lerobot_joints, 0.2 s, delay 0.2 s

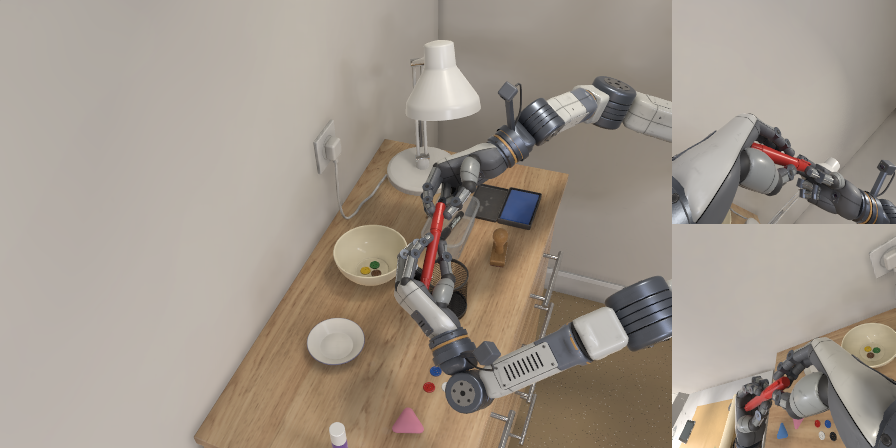R joints 108 -8 -73 62 -110 48 -58, 499 282 1200, 0 96 -27, 96 -8 -26, 8, tips 14 35 124, 24 59 125, 6 57 125, -10 43 56, -22 41 51. L joints -40 131 -13 72 -89 -91 -45, 492 342 1180, 11 -95 29, -91 -21 -35, 7, tips 16 -36 123, 24 -58 125, 6 -57 125, -9 -41 58, -21 -40 52. Torso joints 485. Camera 251 1046 1942, 36 -63 -69, -90 -42 -10
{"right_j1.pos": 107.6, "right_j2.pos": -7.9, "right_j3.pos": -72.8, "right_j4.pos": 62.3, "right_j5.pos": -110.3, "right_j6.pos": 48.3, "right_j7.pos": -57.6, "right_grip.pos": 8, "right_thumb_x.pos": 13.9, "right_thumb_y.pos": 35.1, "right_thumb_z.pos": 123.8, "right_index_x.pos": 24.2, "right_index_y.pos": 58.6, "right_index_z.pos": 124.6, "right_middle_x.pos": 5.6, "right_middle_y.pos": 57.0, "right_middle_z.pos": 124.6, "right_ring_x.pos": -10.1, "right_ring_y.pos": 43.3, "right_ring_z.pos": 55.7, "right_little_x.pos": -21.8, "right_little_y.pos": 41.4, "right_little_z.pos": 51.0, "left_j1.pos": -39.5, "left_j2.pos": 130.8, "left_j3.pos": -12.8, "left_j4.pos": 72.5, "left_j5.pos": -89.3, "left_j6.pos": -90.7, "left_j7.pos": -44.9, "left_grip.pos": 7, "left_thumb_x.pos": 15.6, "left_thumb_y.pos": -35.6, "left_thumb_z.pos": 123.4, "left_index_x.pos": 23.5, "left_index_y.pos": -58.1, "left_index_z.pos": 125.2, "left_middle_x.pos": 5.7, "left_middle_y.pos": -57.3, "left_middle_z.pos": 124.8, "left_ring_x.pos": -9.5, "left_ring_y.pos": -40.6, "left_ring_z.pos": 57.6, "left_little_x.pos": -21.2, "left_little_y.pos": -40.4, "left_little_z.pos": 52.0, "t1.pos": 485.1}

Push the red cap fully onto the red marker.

{"right_j1.pos": 110.0, "right_j2.pos": -10.5, "right_j3.pos": -77.6, "right_j4.pos": 59.4, "right_j5.pos": -107.5, "right_j6.pos": 44.9, "right_j7.pos": -55.8, "right_grip.pos": 0, "right_thumb_x.pos": 17.5, "right_thumb_y.pos": 53.2, "right_thumb_z.pos": 116.7, "right_index_x.pos": 22.0, "right_index_y.pos": 48.0, "right_index_z.pos": 120.7, "right_middle_x.pos": 5.5, "right_middle_y.pos": 51.2, "right_middle_z.pos": 122.0, "right_ring_x.pos": -10.2, "right_ring_y.pos": 43.6, "right_ring_z.pos": 55.4, "right_little_x.pos": -21.1, "right_little_y.pos": 40.5, "right_little_z.pos": 51.8, "left_j1.pos": -39.6, "left_j2.pos": 130.9, "left_j3.pos": -12.7, "left_j4.pos": 72.7, "left_j5.pos": -89.4, "left_j6.pos": -90.9, "left_j7.pos": -45.1, "left_grip.pos": 0, "left_thumb_x.pos": 16.7, "left_thumb_y.pos": -54.6, "left_thumb_z.pos": 116.4, "left_index_x.pos": 21.7, "left_index_y.pos": -46.0, "left_index_z.pos": 121.2, "left_middle_x.pos": 5.8, "left_middle_y.pos": -47.3, "left_middle_z.pos": 119.8, "left_ring_x.pos": -10.4, "left_ring_y.pos": -41.8, "left_ring_z.pos": 56.4, "left_little_x.pos": -21.0, "left_little_y.pos": -40.8, "left_little_z.pos": 51.4, "t1.pos": 485.8}
